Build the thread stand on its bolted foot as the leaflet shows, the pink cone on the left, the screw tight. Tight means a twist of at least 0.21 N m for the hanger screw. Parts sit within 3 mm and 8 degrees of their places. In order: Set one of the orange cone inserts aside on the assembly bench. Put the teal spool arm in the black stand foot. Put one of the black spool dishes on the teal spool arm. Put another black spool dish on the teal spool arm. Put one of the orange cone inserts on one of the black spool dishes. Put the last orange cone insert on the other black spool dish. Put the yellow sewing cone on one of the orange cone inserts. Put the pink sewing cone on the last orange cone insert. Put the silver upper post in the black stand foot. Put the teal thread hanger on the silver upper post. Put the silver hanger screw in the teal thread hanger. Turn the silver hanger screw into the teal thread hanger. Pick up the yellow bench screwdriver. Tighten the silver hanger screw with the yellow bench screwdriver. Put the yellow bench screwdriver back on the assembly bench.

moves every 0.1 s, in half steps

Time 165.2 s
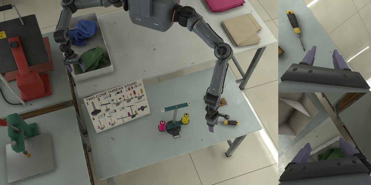C560 R371913540519594473403523512094e362842631 L605942439519596481451492413056e608834512

L589552542502470490500
L588548545502472490500
L588546549503472489500
L589542551503472487500
L585536551501474488500
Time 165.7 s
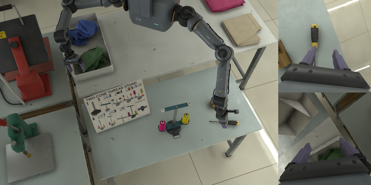C560 R371913540519594473403523512094e362842631 L630955452533594490476498403056e611841515

L579532549502476490500
L559524537503482492500
L536514522502490495500
L514506511501496497500
hold
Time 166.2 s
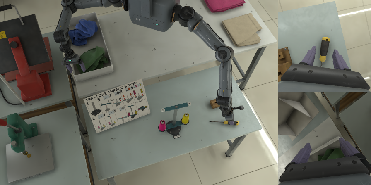C560 R371913540519594473403523512094e362842631 L641960459539592495487500401056e613845517

L500500500
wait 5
L497500499
hold
L498500501
hold
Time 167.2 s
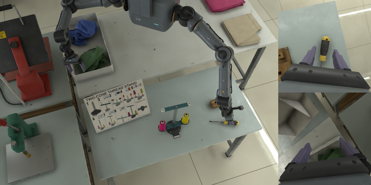C560 R371913540519594473403523512094e362842631 L641960459539592495487500401056e613845517

L500500500
L500502500
L500510500
L502522499
L502534499499498498500
L502540499
